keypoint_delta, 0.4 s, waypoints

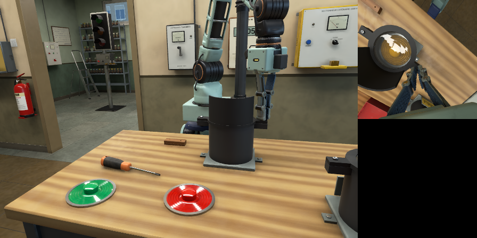R 240 185 661, 0 100 0, 82 0 58, 8. Camera 341, -1 28 96, 100 4 0

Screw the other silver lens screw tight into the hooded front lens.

R500500500487500491512500509
